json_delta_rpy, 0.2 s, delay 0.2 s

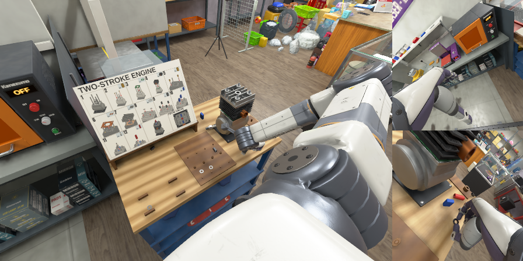R 293 -563 29, 0 -2 -100, 6 -100 2, 4, tips 18 33 107, 19 59 108, 6 44 66, -10 42 59, -22 41 53. L 394 467 515, 0 0 -100, -100 0 0, 96, tips 15 12 123, 21 -106 124, 4 -106 125, -13 -107 122, -28 -104 102. Base. Head -44 47. Camera 107 -55 685, 49 -48 -73, -70 -72 0

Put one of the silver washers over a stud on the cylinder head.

{"right": {"position": {"x": 14.2, "y": -10.8, "z": 44.3}, "grip": 0.01}}
